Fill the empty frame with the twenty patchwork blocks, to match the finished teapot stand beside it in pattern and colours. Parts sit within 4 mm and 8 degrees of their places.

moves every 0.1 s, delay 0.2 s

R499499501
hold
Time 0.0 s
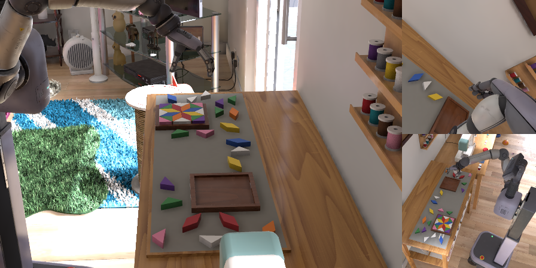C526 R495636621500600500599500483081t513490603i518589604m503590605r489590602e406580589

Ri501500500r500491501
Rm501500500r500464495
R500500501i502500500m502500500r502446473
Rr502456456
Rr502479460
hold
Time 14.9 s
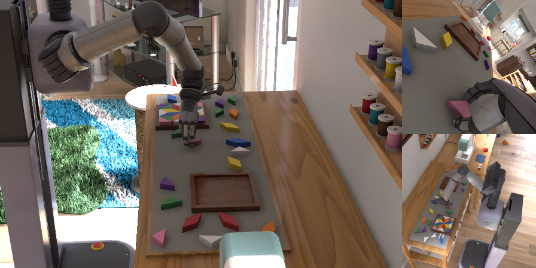C526 R493702653500600500481500402032t513517604i520562605m505562605r492534556e468606634

Rt500504500i500495500m500495500
Rt500504500i500495500m500495500
Rt500499500i500494500m500495500
Rt500503499i500498499m500499499
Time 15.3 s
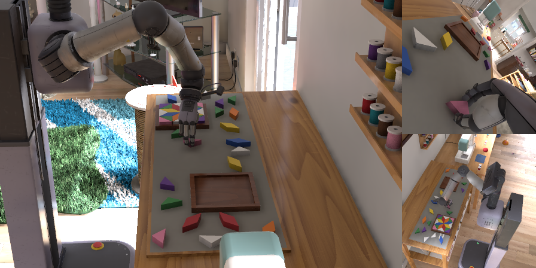C526 R493702653500600500481500402022t513522605i520556606m505556605r492534556e468606634

Rt500506499m500499499r500500498
Rt500509498i500498499m500499499
R500498500r500500497
R499495500t500506499m500497500e499499496
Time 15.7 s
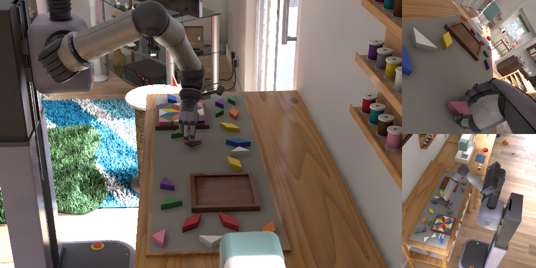C526 R493702653500600500481500402020t513522604i520555605m505555605r492534555e468606634

R499488501t501505499i499496499m500496499r500500498e497496495
R499481501
R502476495500498500500r500501498
R506475484500494500500
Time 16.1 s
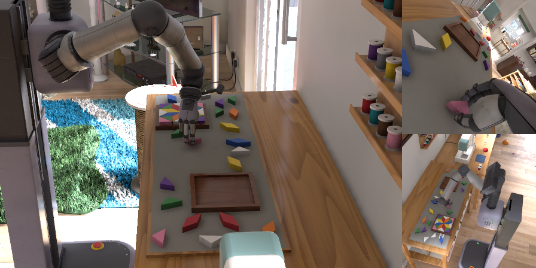C526 R493700653500600500481500402019t513523604i520555605m505555606r492534552e468605633

R513478469499489500500
R520483453499483500500e482490466
R525488442499479500500e480494459
R527492435500477500500e478498455
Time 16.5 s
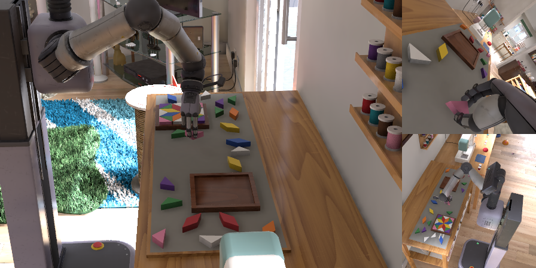C526 R496693648500600500488500401019t513522604i520555605m505555605r492535550e464601629

R528494433500476500500e476500456
R528495432500475500500e475502458
R528496432499475500500e475505460
R529498432499475499500e475508462
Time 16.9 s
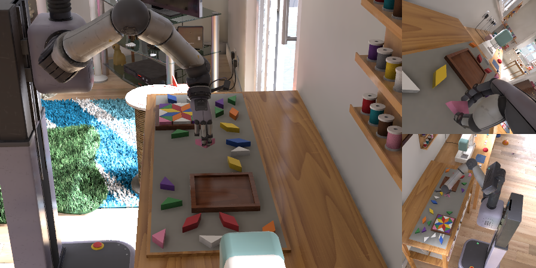C526 R505691628499600500512500401019t513522604i520555605m505554605r492535550e458599616

R529499432499475499500e477512464
R529500432499476499500e478515467
R529501432499476500500e480518469
R529502432499475500500e483520473
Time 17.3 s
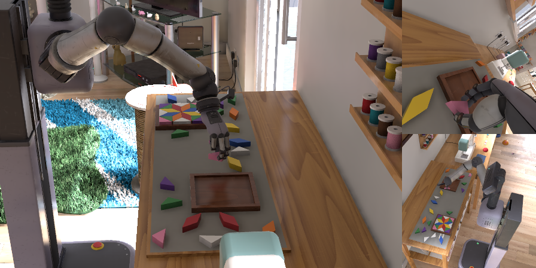C526 R514691607499600500538500408019t513522604i520555605m505554605r492535550e451601603

R528503433499476499500
R527503435499477499500
R523505443499480499500
R519508455499484499500
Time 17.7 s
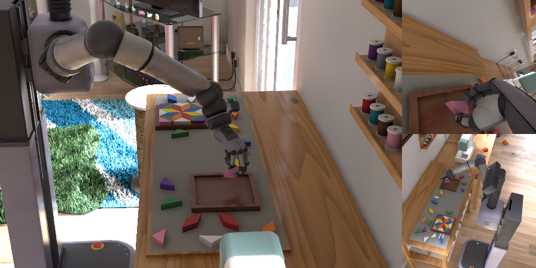C526 R523692586499600500561501420019t513522604i520555605m505554605r492535550e445607595

R513508470500489499500
R507505483
R503502493500497499500
hold
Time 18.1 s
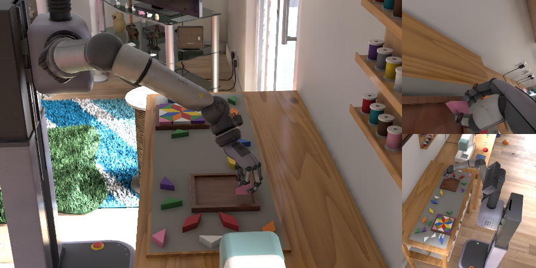C526 R529694572499600500573501432019t513522604i520555605m505554605r492535550e445614591

hold
hold
R500501500500499500500
R500504500500498500500
R500507501
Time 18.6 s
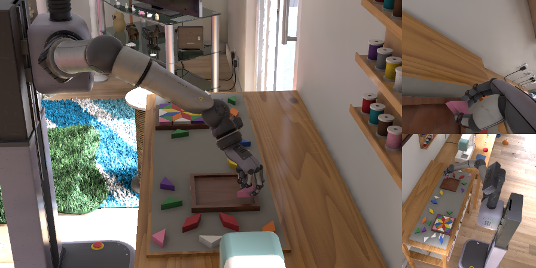C526 R530695571500600500574500433019t513522604i520555605m505554605r492535550e445615591

R500510501
R500510501
R500509500
R501507500
